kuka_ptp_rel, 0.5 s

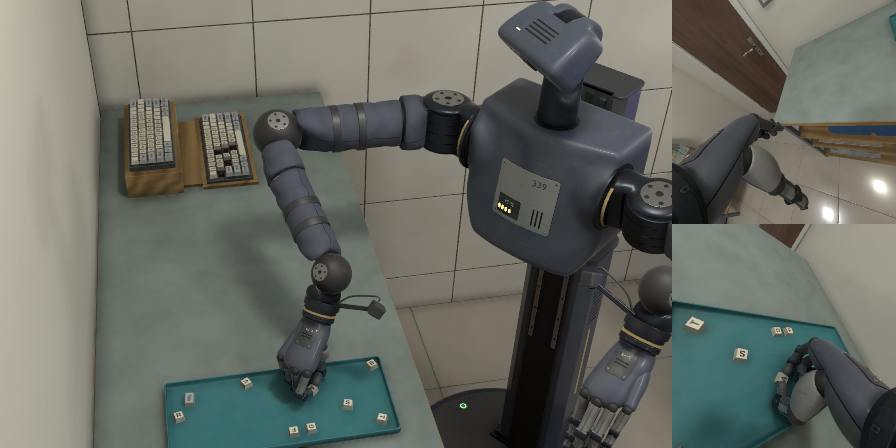R joints 93 41 -116 109 45 -50 76, 552 -134 5, 0 0 -100, 97 23 0, 4, tips 18 33 106, 18 59 108, 7 43 70, -10 40 62, -21 39 56. L joints 78 83 -57 125 76 -80 41, 460 351 223, 0 0 -100, -100 0 0, 96, tips 15 12 123, 21 -106 124, 4 -106 125, -13 -107 122, -28 -104 102. Torso joints 681. Base. Camera 1396 694 1284, -59 -54 -61, -68 74 1

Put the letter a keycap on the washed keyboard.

R: PTP_REL {A1 2.37, A2 2.84, A3 0.92, A4 3.36, A5 1.95, A6 -3.08, A7 0.33}
R: GRIP(0.0)
R: SET_middle({middle_x 0.0, middle_y 0.1, middle_z -3.4})
R: SET_ring({ring_x 0.1, ring_y 0.8, ring_z -3.1})
R: SET_little({little_x -0.9, little_y 1.2, little_z -3.5})
L: PTP_REL {A1 0.04, A2 0.01, A3 0.03, A4 0.10, A5 0.01, A6 -0.07, A7 0.08}
